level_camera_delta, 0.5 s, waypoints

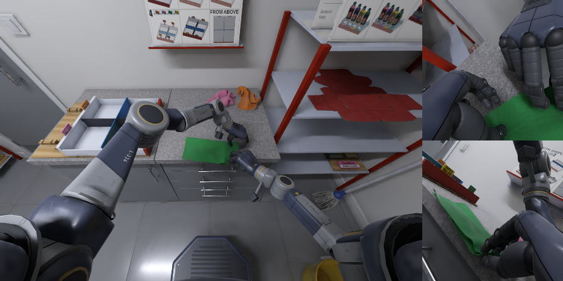R 95 623 366, -46 73 50, -49 -68 54, 0, tips 15 38 125, 25 52 126, 5 55 126, -10 43 56, -22 42 51. L 123 617 451, 1 100 0, -100 0 9, 32, tips 15 -23 125, 24 -70 125, 7 -70 125, -10 -40 66, -21 -39 59. Base. Head 0 52. Camera 633, 0 79 61, 100 0 0

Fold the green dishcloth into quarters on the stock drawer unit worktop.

R501502500499500500499t503525489i496488495m500487494r500500500l501499501 L499504500500500500491t501493499i500505500m500504499r500500500l501500500 B501500500
